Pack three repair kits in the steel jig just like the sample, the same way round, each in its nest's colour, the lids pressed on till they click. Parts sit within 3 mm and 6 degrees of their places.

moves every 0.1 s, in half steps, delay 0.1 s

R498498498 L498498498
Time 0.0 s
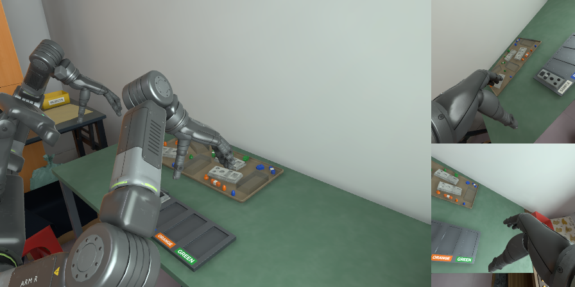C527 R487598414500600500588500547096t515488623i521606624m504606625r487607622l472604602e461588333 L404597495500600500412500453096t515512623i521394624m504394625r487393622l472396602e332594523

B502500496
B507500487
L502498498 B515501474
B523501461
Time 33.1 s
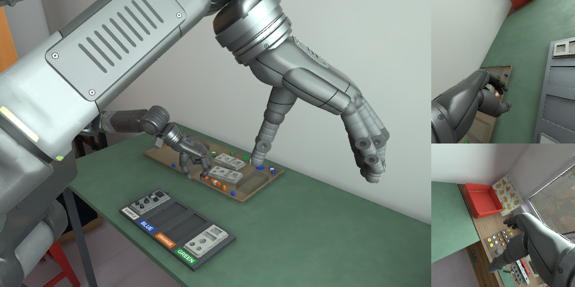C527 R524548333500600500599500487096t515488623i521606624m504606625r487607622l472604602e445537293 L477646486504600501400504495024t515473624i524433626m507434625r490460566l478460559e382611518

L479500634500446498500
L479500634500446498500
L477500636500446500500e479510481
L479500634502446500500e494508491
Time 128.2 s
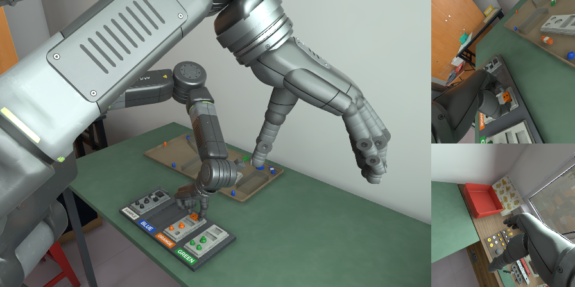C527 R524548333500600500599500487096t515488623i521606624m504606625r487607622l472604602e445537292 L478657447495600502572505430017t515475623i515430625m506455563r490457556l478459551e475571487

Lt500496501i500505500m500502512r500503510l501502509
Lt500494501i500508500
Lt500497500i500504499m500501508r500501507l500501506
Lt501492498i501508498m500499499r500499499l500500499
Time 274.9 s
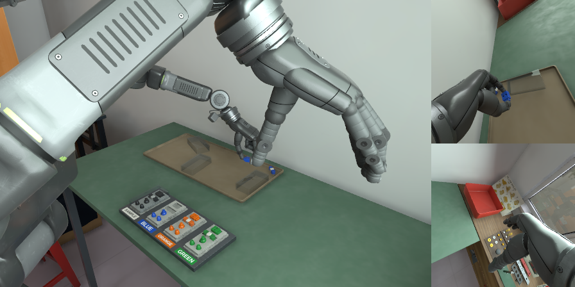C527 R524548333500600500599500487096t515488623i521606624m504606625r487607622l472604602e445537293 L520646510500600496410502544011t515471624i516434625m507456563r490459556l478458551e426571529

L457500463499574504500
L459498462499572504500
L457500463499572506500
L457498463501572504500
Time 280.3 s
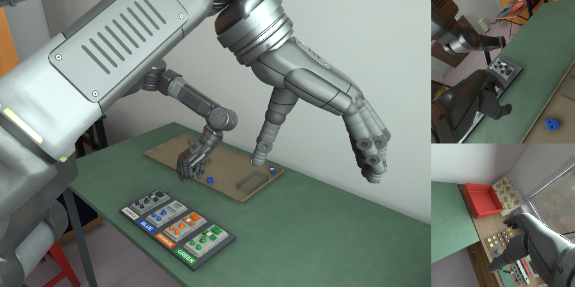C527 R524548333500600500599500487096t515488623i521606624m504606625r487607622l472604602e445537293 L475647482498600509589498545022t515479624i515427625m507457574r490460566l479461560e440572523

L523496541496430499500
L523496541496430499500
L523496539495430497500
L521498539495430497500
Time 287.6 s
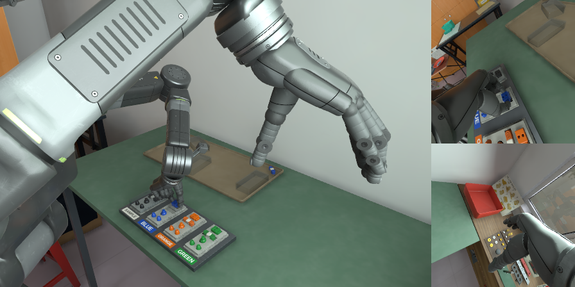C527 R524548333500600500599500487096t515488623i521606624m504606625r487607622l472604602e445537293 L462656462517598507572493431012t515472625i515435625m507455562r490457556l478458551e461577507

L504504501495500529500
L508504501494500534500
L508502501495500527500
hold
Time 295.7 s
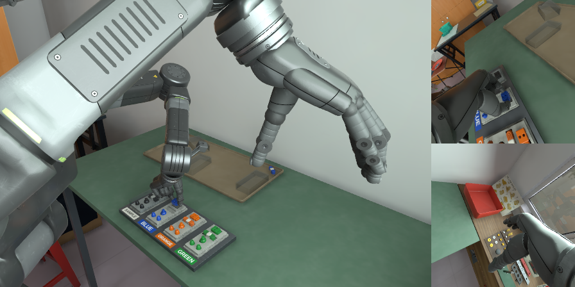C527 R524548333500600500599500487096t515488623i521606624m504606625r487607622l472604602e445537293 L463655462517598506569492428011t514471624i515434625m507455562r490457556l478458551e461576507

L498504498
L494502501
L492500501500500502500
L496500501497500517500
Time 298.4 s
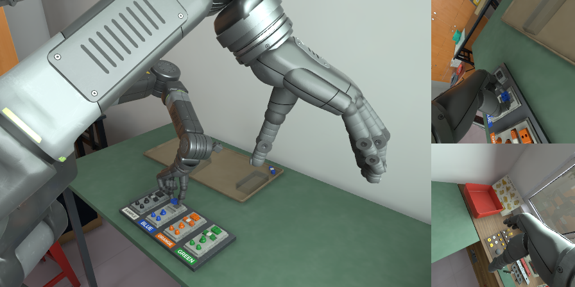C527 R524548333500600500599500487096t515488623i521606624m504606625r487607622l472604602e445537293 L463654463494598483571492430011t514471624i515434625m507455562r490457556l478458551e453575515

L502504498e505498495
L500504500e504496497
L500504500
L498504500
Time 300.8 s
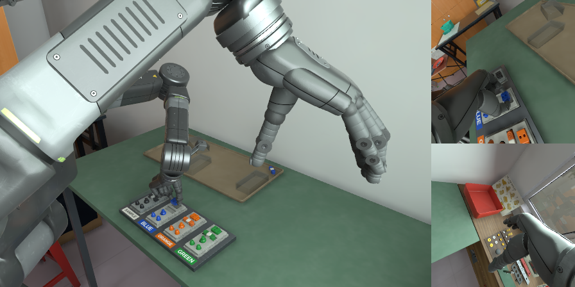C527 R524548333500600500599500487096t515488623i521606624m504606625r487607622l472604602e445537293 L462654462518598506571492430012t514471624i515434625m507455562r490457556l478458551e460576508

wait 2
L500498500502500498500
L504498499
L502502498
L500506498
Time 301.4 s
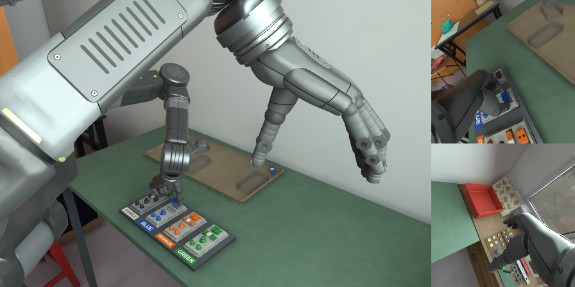C527 R524548333500600500599500487096t515488623i521606624m504606625r487607622l472604602e445537293 L463654462519598507571492430012t514471624i515434625m507455562r490457556l478458551e461576508

L498506500
L498504500
L494502501t502488497i502510498
L492500499500500502500e504494497
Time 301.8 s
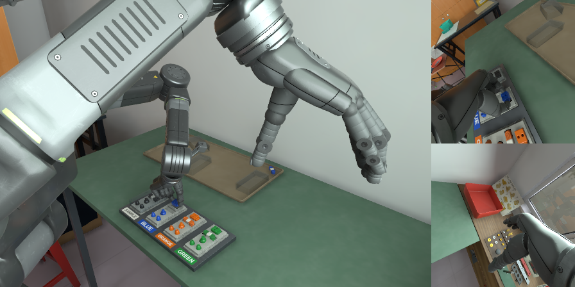C527 R524548333500600500599500487096t515488623i521606624m504606625r487607622l472604602e445537293 L463656462519598507571492430012t514471624i515434625m507455562r490457556l478458551e461577507

L498500500498500514500
L504500501494500525500
L508502501493500530500
L506502501494500525500
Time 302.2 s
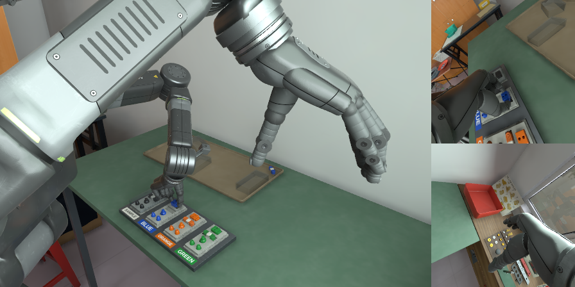C527 R524548333500600500599500487096t515488623i521606624m504606625r487607622l472604602e445537293 L462656462510599505571497430011t515471624i516434626m507455562r490457556l478458551e461576507

L504500501496500515500
L502498500499500506500
L500498500
hold
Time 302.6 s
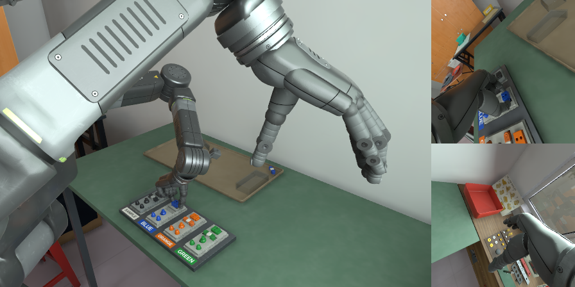C527 R524548333500600500599500487096t515488623i521606624m504606625r487607622l472604602e445537292 L463657463498600503572504430011t515471624i516433626m507455562r490457556l478458551e462576506

hold
hold
hold
hold
L498498498
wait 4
L498496498
hold
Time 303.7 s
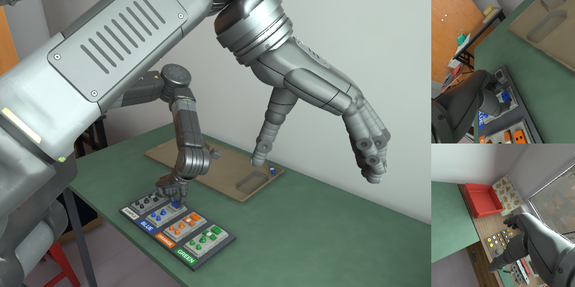C527 R524548333500600500599500487096t515488623i521606624m504606625r487607622l472604602e445537292 L463657462498600503571504430011t515471624i516433626m507455562r490457556l478458551e462576506

hold
hold
L498500498
hold
hold
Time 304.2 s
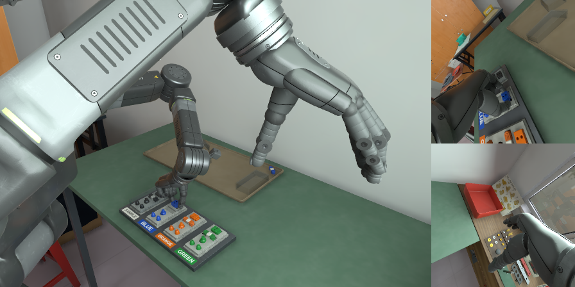C527 R524548333500600500599500487096t515488623i521606624m504606625r487607622l472604602e445537293 L463657462498600503571504430011t515471624i516433626m507455562r490457556l478458551e462576506

L498498500
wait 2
Lt501494499i501506499
Lt501500500i500501500
Lt500501500i500499500
Lt500502500i500499500
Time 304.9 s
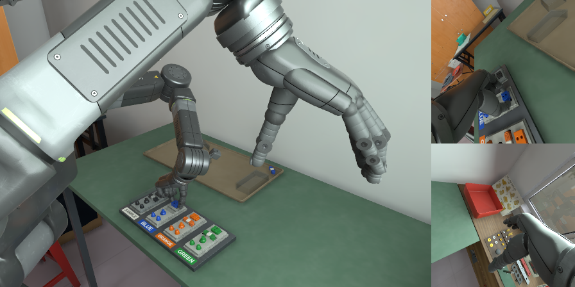C527 R524548333500600500599500487096t515488623i521606624m504606625r487607622l472604602e445537292 L463657462498600503571504430012t515471624i516433626m507455562r490457556l478458551e462576506

Lt500502500i500498500
Lt500503500i500497500
Lt500507500i500495500m500501504r500500503l501502502
Lt500508500i500497500m500502507r500501504l501503503
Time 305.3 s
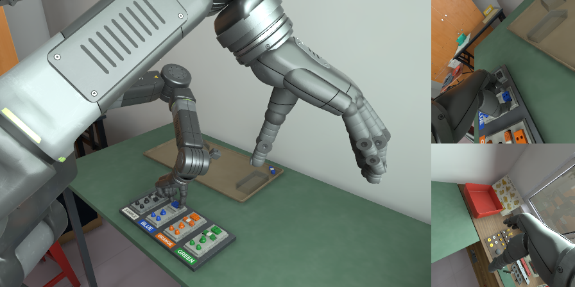C527 R524548333500600500599500487096t515488623i521606624m504606625r487607622l472604602e445537292 L463657462498600503571504430016t515473624i515430626m507455562r490457556l478458551e462576506

Lt500505500m499501508r500502507l500502505
Lt500501500m499500506
Lt500499500i500501499m500500505r500500504l501500503
Lm500500502r500500502l501500502
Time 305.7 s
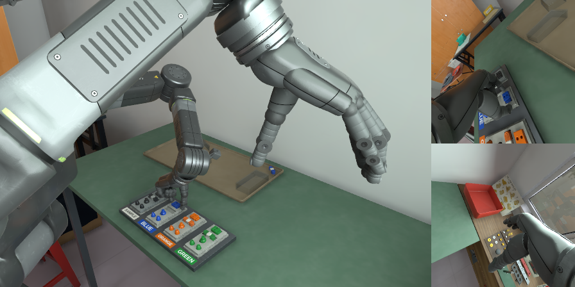C527 R524548333500600500599500487096t515488623i521606624m504606625r487607622l472604602e445537292 L463657462498600503571504430023t515480624i515427626m506457571r490459563l478461556e462576506

Lm500500502r500500502
Ll500500502
Lr500500501
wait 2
L498488500
L498478500
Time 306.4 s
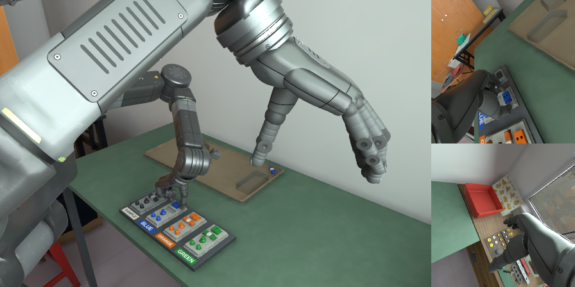C527 R524548333500600500599500487096t515488623i521606624m504606625r487607622l472604602e445537292 L463657462498600503571504430022t515479624i516428625m506457574r490459566l479461559e462577506

L498460500
L498450498
L498454498
L498470500
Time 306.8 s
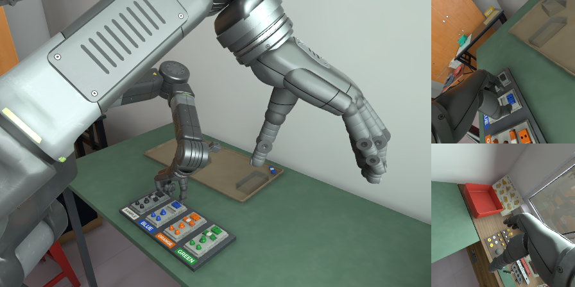C527 R524548333500600500599500487096t515488623i521606624m504606625r487607622l472604602e445537292 L463650462498600503571503430022t515479624i516428625m506457574r490459566l479461559e461574508

L500484500
hold
L498498498
hold
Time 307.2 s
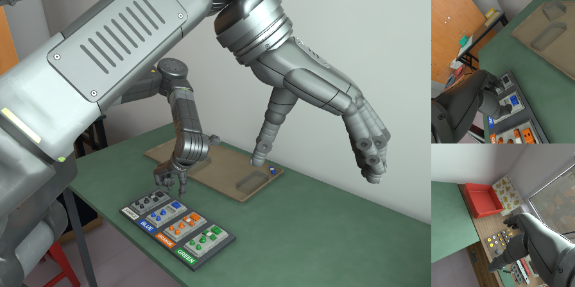C527 R524548333500600500599500487096t515488623i521606624m504606625r487607622l472604602e445537292 L463646462498600503571504430022t515479624i516428625m506457574r490459566l479461559e460572508

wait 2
L503500504500492500500t500497500i500501500
L510500508500482500500t500495500i500503500
L523500516500466500500t500495500
L534500522500450500500t500495500i500503500
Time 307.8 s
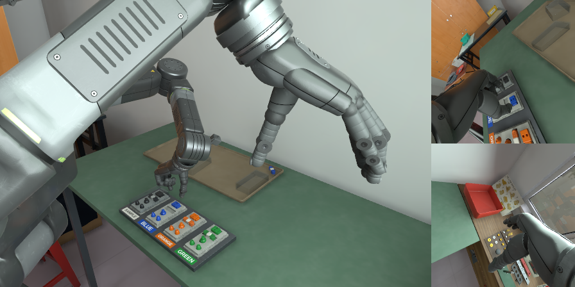C527 R524548333500600500599500487096t515488623i521606624m504606625r487607622l472604602e445537292 L464646463497600503575504434019t515477624i516429625m506457574r490459566l479461559e459572509

L544500529500436498500t499496500i499503500e477492522
L546498533500428498500i499503500
L549496534500426500500i500504500
L551496534500426500500t500498500i500501500
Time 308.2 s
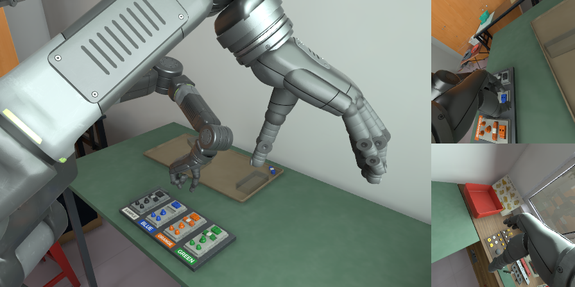C527 R524548333500600500599500487096t515488623i521606624m504606625r487607622l472604602e445537293 L472647468497600501595503470012t515471624i515432625m506457574r490459566l479461559e455571513

L548498532500426498500t501494499i501505499m500500499r500500499l500500499
L548498532502426498500t501500500i499500500m500500501r500500501l500500501
L548498532502426498500t500497499i500504499m500500499r500501500l500499500e486498511
L549498534500426498500t500503500i500500501m500500501r500500501l500500501
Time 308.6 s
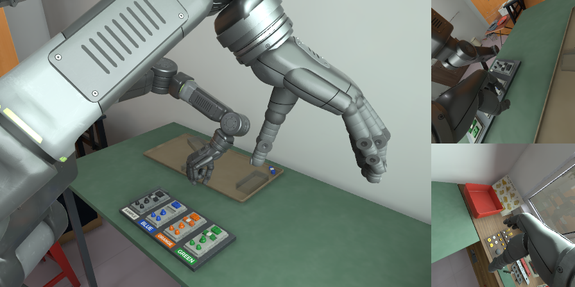C527 R524548333500600500599500487096t515488623i521606624m504606625r487607622l472604602e445537293 L482646475496600500598504521007t515468624i516436625m506457574r490459565l479461559e451572517

L549498534500426498500
L548498532500426498500
L548496532500426498500
L548496532500426498500
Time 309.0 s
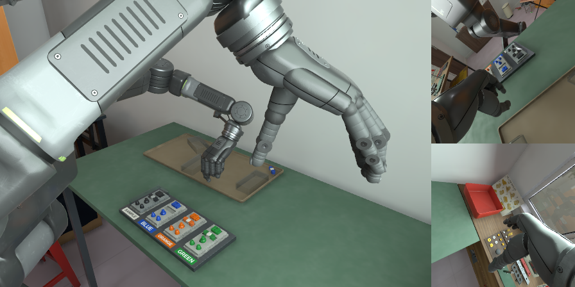C527 R524548333500600500599500487096t515488623i521606624m504606625r487607622l472604602e445537292 L493647482497600498574503568009t515470624i516435626m506457574r490459566l478461560e447573519

L546498533502426500500e482496511
L548498532502426500500
L548496532500426498500
L548496532500426498500
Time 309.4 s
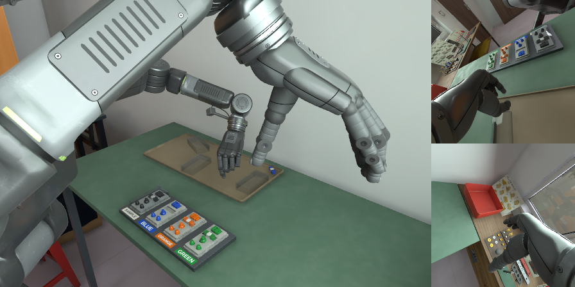C527 R524548333500600500599500487096t515488623i521606624m504606625r487607622l472604602e445537292 L503646489498600498530503595010t515471624i516435626m506457575r490459566l478461560e444573521

L548496532502426498500
L548496532502426498500
L548498532502426498500
L548498532500426498500e481492509
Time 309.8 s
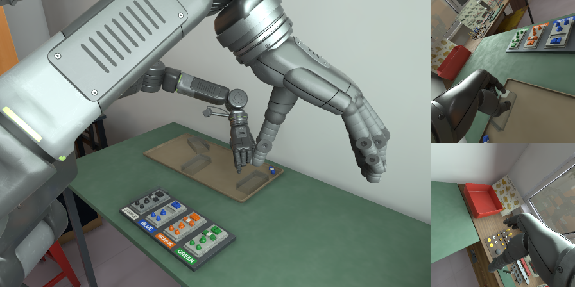C527 R524548333500600500599500487096t515488623i521606624m504606625r487607622l472604602e445537292 L513646496500600497479502598010t515471624i516435626m506457575r490459566l478461560e439573524

L548496530500426498500e487492508
L548496530502426498500e489490506
L548496530502426498500
L548496530502426498500
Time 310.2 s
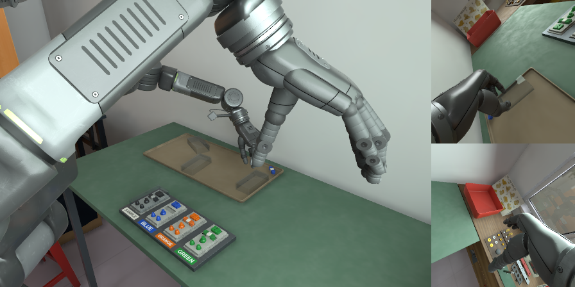C527 R524548333500600500599500487096t515488623i521606624m504606625r487607622l472604602e445538292 L523647503501600498433502574010t515471624i516435626m506457575r490459566l478461560e436572525

L548498530502426500500
L550498528502426500500
L548496528502428498500
L545496527502432498500
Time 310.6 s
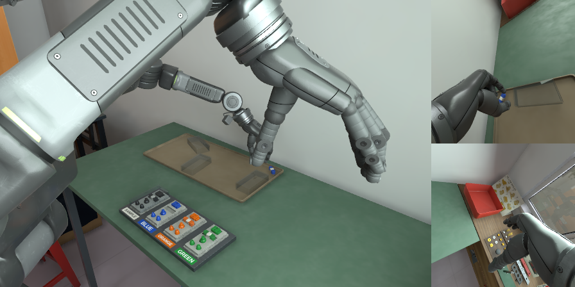C527 R524548333500600500599500487096t515488623i521606624m504606625r487607622l472604602e445537292 L533646509502600499405502531010t515471624i516435626m506457575r490459566l478461560e438570524

L543502525502436498500
L539512524502442500500
L525526516504460499500
L514536508504478499500
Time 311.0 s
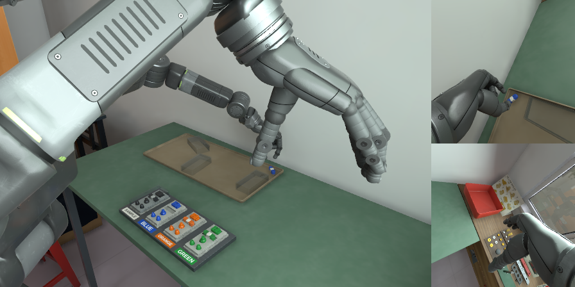C527 R524548333500600500599500487096t515488623i521606624m504606625r487607622l472604602e445537292 L542648515503600499401503486010t515471624i516435626m506457575r490459566l478461560e445568520

L502534502
L500520498e507518495
L498508498
hold
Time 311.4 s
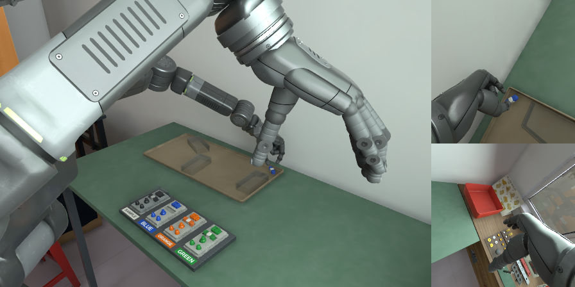C527 R524548333500600500599500487096t515488623i521606624m504606625r487607622l472604602e445537292 L544654516503600501403503477010t515471624i516435626m506457575r490459566l478461560e449571518

hold
L498496498
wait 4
L498496498
hold
hold
L498508498
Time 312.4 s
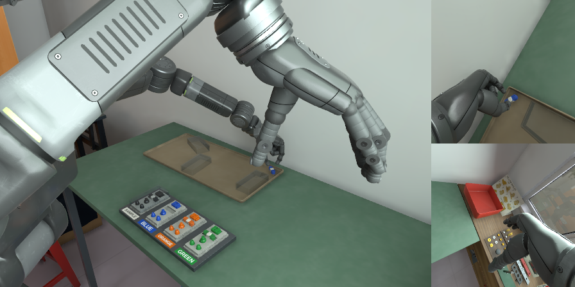C527 R524548333500600500599500487096t515488623i521606624m504606625r487607622l472604602e445537292 L544655516503600501403503477010t515471624i516435626m506457575r490459566l478461560e449571518

L498522498
L498528498
L498524498500500500500
L498512498
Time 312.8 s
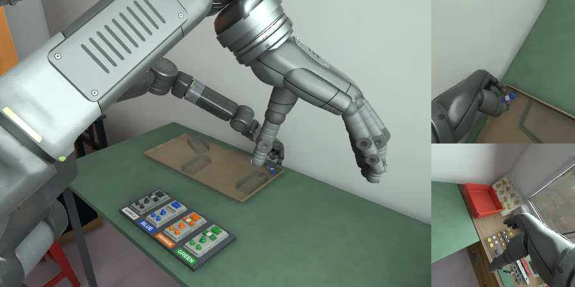C527 R524548333500600500599500487096t515488623i521606624m504606625r487607622l472604602e445537292 L544659516503600501403503477010t515471624i516435626m506457575r490459566l478461560e450573517

hold
hold
Lt500498501i500504500
Lt500496501i500506500
Lt500495500i500507500
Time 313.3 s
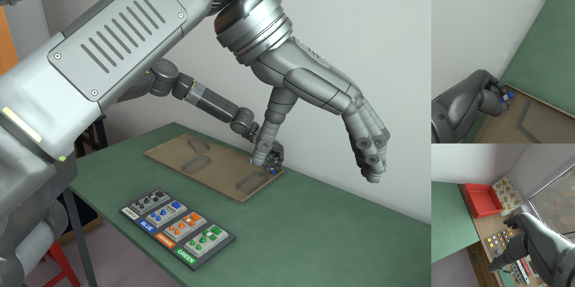C527 R524548333500600500599500487096t515488623i521606624m504606625r487607622l472604602e445537292 L544660516503600501403503477008t515470625i516437626m506457575r490459566l478461560e451574517

Lt500494500i501507500
Lt500497499i500503499
Lt500493498i501507497m500500499r500500499l500500499
Lt501489496i502511496m500500497r500500497l501500497
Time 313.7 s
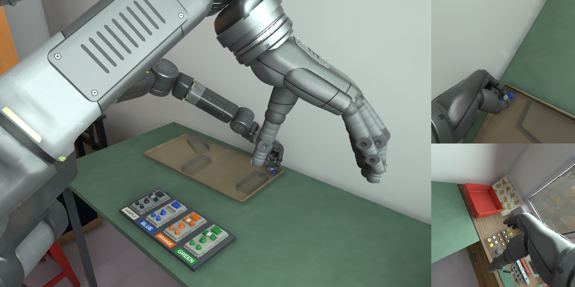C527 R524548333500600500599500487096t515488623i521606624m504606625r487607622l472604602e445537292 L544660516503600501403503477003t515467625i516441626m506457575r490459566l478461560e451574517

Lt501487496i502512496
Lm500500497r500500497l501499497
L498486498m500500497r500500497l501499497
L494474499500494500500m500500497
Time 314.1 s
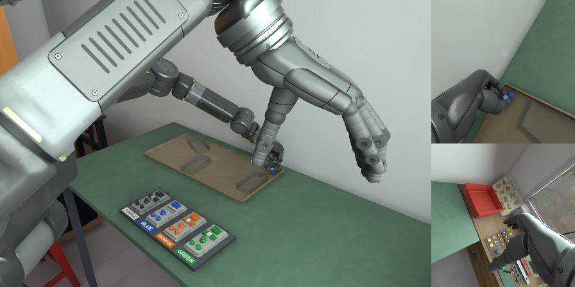C527 R524548333500600500599500487096t515488623i521606624m504606625r487607622l472604602e445537292 L544660516503600501403503477002t515466624i516442626m506457571r491459563l479461556e451574517

L481468505500474500500m500500497r499500497l500500498
L464470512500454500500
L454478518500440500500m500500497r500500497l500500498
L451488521500434500500
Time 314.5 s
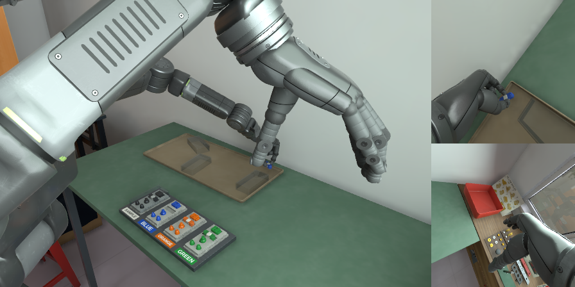C527 R524548333500600500599500487096t515488623i521606624m504606625r487607622l472604602e445537292 L539655518502600501410503457002t515466624i516442626m506456568r490460559l479460554e447572519

L449496521500432500500m500500497r500499498l500499498e498496502
L449504519500432500500
L454514518500438500500m500499497r500499499
L460524515500446502500
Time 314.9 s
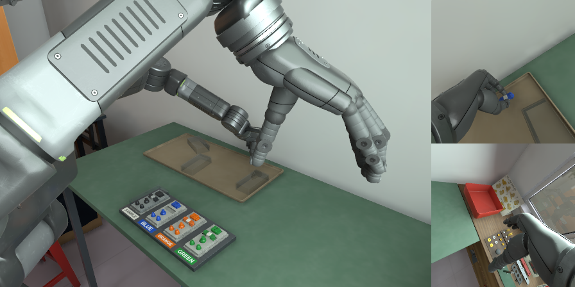C527 R524548333500600500599500487096t515488623i521606624m504606625r487607622l472604602e445537292 L530655523502600502439503421002t515466624i516442626m507456565r490459557l479459552e445571521

L475526508500468502500r500499499l500499499
L488520502
L496510499500498500500
Lr499499499
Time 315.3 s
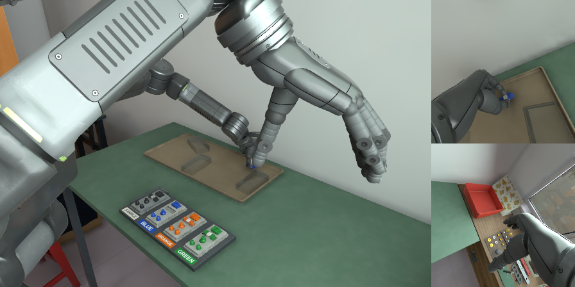C527 R524548333500600500599500487096t515488623i521606624m504606625r487607622l472604602e445537292 L526660525501600502455503411003t515466624i516442626m507455563r490458556l478458551e447573519

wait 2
Lt501494498i501506498
Lt500499500i500501500
Lt500501500i500499500r501500500
Lt500502500i500498500
Lt500502500i500498500
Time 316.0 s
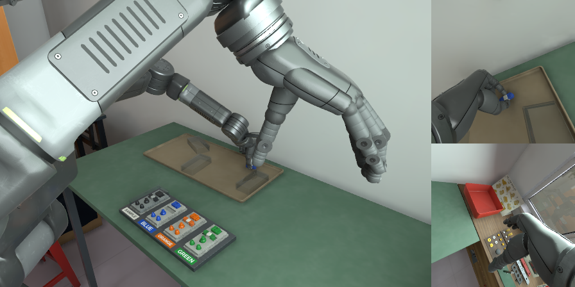C527 R524548333500600500599500487096t515488623i521606624m504606625r487607622l472604602e445537292 L526660524501600502455503411005t515468625i516441626m507455563r490457556l478458551e447573519

Lt500502500i499497500
Lt500504500i499495500m500501504r500502504l501502502
Lt500502500r499501503l501502505
Lm500502505r499502507l500501504
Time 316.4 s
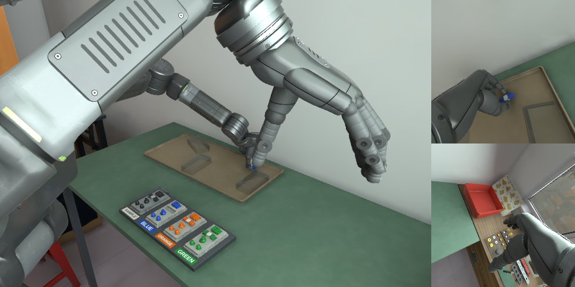C527 R524548333500600500599500487096t515488623i521606624m504606625r487607622l472604602e445537292 L526660524501600502455503411010t515471625i515436626m507456565r491459558l479460552e447573519

Lm500500506l500501503
Lr500500504
Lm500499504r500500502l500500502
Lr500500502l500500502
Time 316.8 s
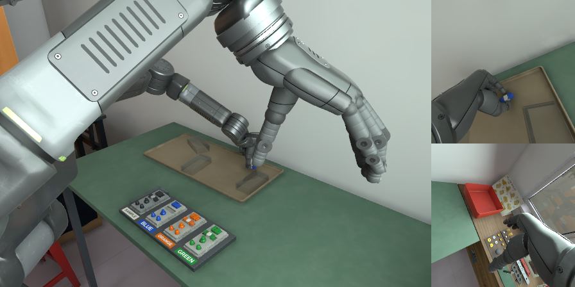C527 R524548333500600500599500487096t515488623i521606624m504606625r487607622l472604602e445537292 L526660524501600502455503411011t515472625i515434626m507456572r490460564l478461556e447573519

Lm500500502r500500502
L498490498l501500502
L498482498
L500476498
L498474498l500500501
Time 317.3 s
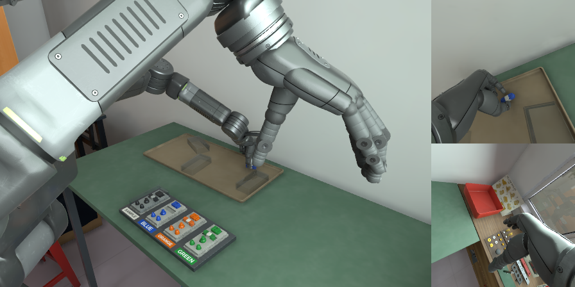C527 R524548333500600500599500487096t515488623i521606624m504606625r487607622l472604602e445537292 L526659524501600502455503411011t515472625i515434626m507457574r490460566l479461559e446573520

L498476498
hold
hold
hold
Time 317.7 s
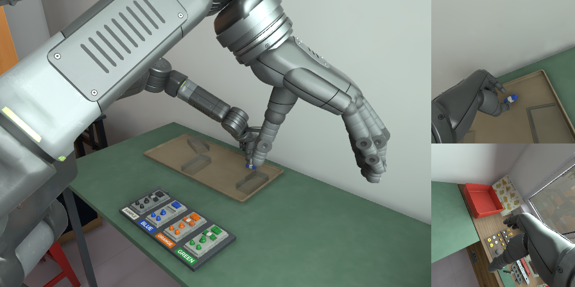C527 R524548333500600500599500487096t515488623i521606624m504606625r487607622l472604602e445537292 L526655524501600502455503411011t515472625i515434626m507457574r490460566l479461560e445572521

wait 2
R496492499 L500492498
R494476499e499482504 L500476498e488510502
R494456499500500498500e495464507 L500456498e478510504
R494442499e493452509 L496444503e476504502
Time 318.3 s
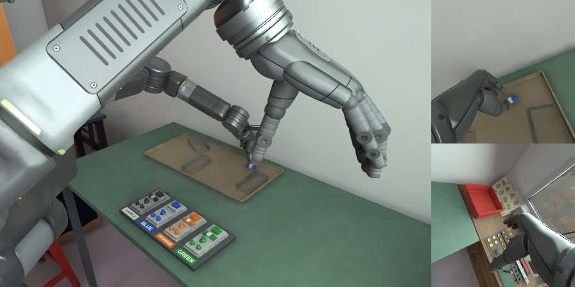C527 R524545333500600500599500487096t515488623i521606624m504606625r487607622l472604602e445536293 L526652524501600502455503411011t515472625i515434626m507457574r490460566l479461560e444573521

R495444497e496452513 L496442501e480500499
R499450496e498454511 L498448498e483498497
R501462496e497458507 L500458498e487498494
R502474498e498466502 L500470498e490506490
